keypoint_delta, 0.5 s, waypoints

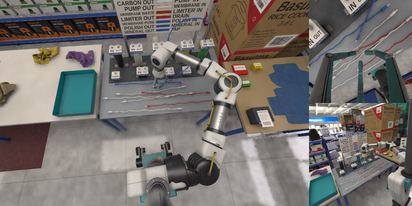R 26 837 467, 0 100 0, 46 0 -89, 33, tips 0 -23 200, 20 11 200, -20 12 199. Base. Camera 1736, 0 93 36, 100 0 0

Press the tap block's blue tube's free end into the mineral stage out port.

R518610545494501503504501498t500500500i500500500m500500500 B500500500
